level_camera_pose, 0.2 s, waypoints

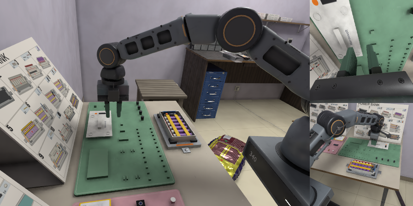R -110 321 560, 1 100 -5, 97 0 23, 24. Base. Camera 1192, 4 44 90, 100 -9 0
R473580390501600495597500523024 B500500500

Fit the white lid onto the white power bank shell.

R462585386500600499597500523024
